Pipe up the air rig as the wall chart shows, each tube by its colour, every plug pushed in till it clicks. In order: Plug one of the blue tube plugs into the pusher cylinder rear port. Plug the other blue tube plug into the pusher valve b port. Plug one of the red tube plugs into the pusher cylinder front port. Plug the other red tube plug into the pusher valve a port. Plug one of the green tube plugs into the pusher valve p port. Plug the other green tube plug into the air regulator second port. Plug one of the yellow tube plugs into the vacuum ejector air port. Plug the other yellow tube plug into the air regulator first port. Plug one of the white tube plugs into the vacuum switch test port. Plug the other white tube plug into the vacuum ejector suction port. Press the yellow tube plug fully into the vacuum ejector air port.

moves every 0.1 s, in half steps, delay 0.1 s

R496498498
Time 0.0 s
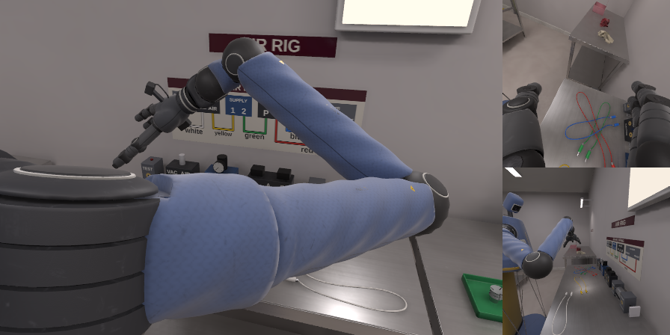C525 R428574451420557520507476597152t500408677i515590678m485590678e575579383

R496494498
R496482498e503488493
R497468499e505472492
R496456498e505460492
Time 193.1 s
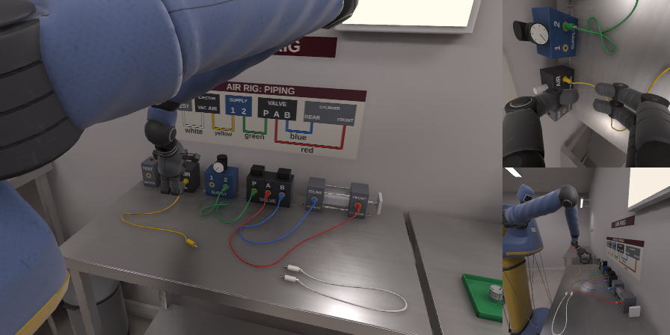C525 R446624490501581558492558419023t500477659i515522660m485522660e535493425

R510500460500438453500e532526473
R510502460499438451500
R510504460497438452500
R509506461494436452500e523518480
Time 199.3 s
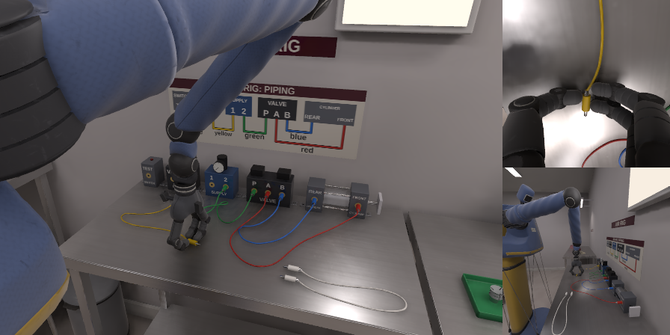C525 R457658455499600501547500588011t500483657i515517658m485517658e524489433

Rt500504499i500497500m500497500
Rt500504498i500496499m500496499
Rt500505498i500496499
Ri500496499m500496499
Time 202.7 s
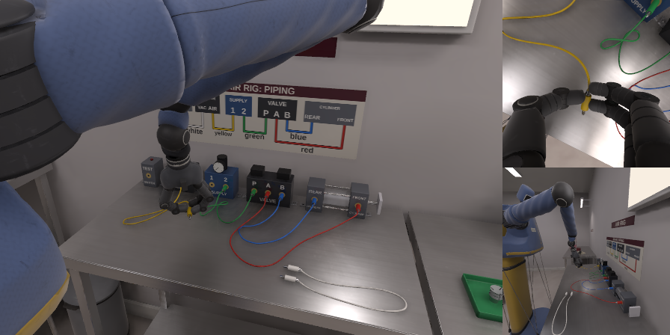C525 R457632461504596528598490519004t500487657i515512660m485514660e543493417

R501478524532572529500
R499482526530572533500e521526482
R498484527528570537500e521530482
R499486528525570541500e526536475
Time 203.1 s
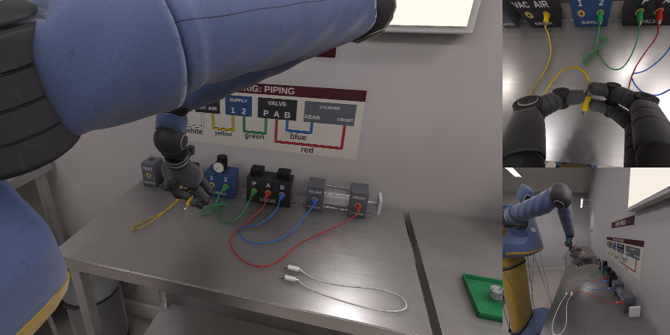C525 R458628467505588547593513465004t500487657i515512660m485514660e547497414

R500490530521570544500e525536476
R500494530516568545500e520532480
R500498530510568547500e518532487
R500500533506570548500e512528489
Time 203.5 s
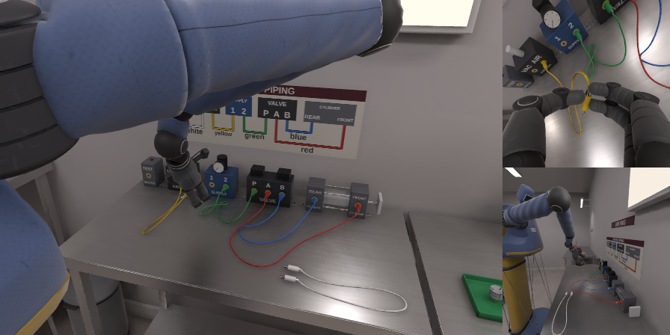C525 R459626474506582557553546429004t500487657i515512660m485514660e550503412

R500506533499570546500e501522502
R500508533492570543500e494518512
R498510534487572540500e483510520
R498514531485574536500e476510531
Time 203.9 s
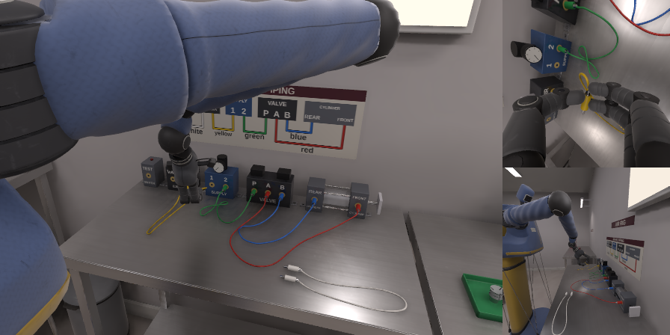C525 R460627482507584553492554416004t500487658i515512660m485514660e549507413

R498516531483576530500
R500522527479576526500e458502544
R499522528477578520500e445496553
R498522531477580512500e441510554
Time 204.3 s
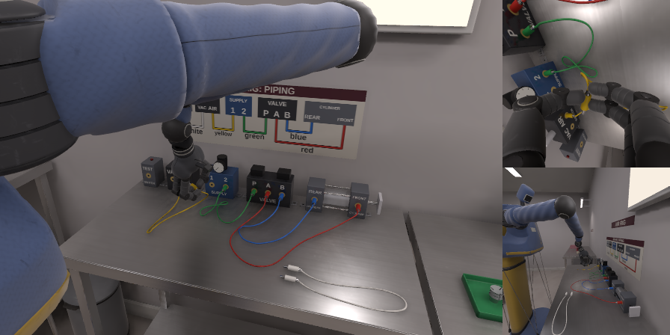C525 R460632488511593536435534432004t500487658i515512660m485514660e542508421

R498526531478580507500e425498563
R501530532480578503500e413476567
R502528533483572498500e415484561
R502520536491564494500e427504549
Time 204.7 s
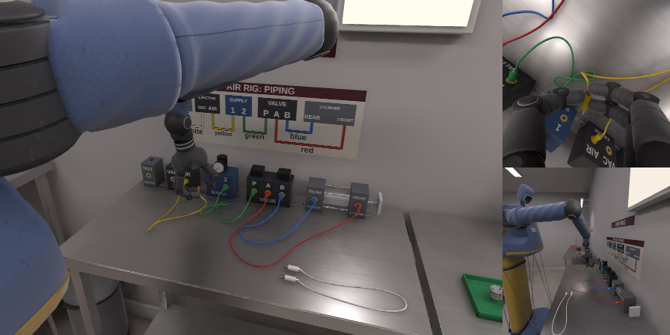C525 R461639495518598511405520477004t500487658i515512660m485514660e526507434

R504526532496550495500
R506520535502532496500
R508516534502516496500
R504512529
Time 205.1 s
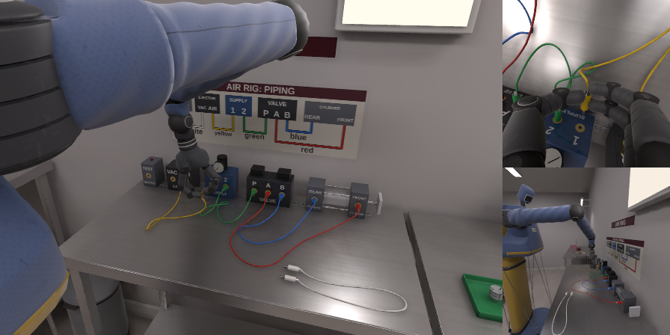C525 R463645503522598499403522514004t500487658i515512659m485514660e515509442

R501506522
R500500513
R499498506
hold
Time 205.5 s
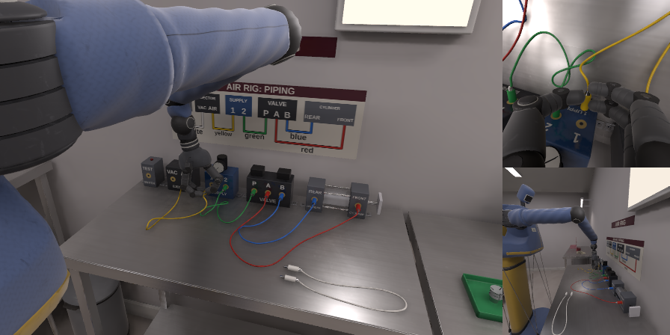C525 R464647508523597498404523516004t500487658i515512659m485514660e512511444

hold
hold
hold
hold
R501498512500496500500t500512493i500491495m500489494
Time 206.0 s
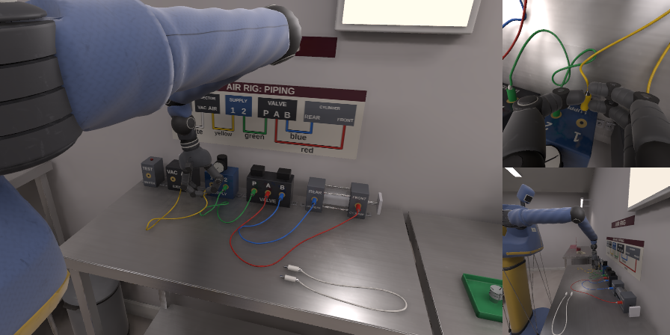C525 R464647508523597499404523516004t500487658i515512659m485514660e512511444

R504498522503492500500i500490495
R504498519m500488494
R502498513t500512493
R500496510
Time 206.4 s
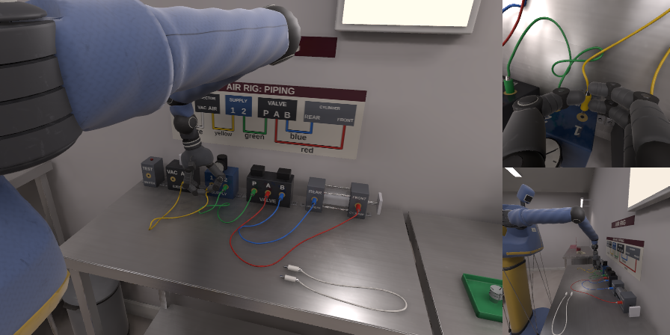C525 R465647512523597501403523512003t500487658i515512659m485514660e511512444

R499496508
R499496506
R499498506
R500498507
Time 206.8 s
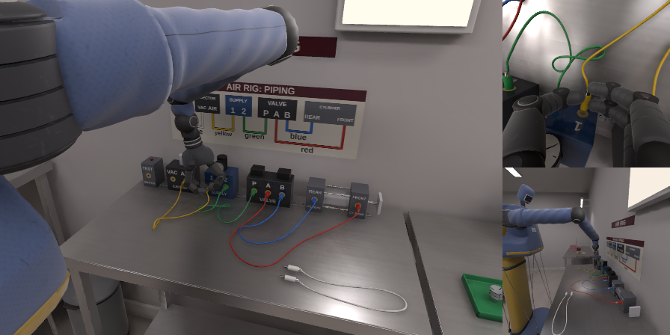C525 R465647514523597501403523513003t500487658i515511659m485513660e510512445

R502496509t500513492i500490495
R502496513
R502496513e485500506
R501496514m500488494
